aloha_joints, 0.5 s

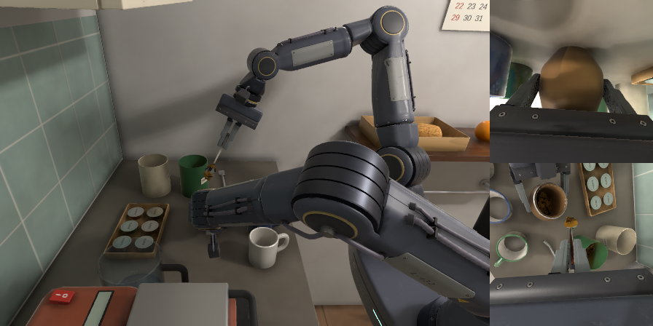R joints 52 12 55 99 -29 51 108, 498 -294 222, 42 10 -90, 90 -17 40, 7. L joints -20 66 12 74 32 33 -93, 521 -215 50, 0 -76 -65, 100 0 0, 90. Torso joints 558. Camera 479 435 563, -5 -88 -48, -100 3 3
[-0.340, 1.154, 0.201, 1.286, 0.560, 0.569, -1.627, 0.82, 0.916, 0.213, 0.953, 1.736, -0.505, 0.886, 1.879, 0.06, 0.558]

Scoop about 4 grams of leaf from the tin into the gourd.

[-0.340, 1.154, 0.201, 1.286, 0.560, 0.569, -1.627, 0.75, 0.879, 0.263, 0.858, 1.613, -0.453, 0.949, 2.136, 0.00, 0.558]
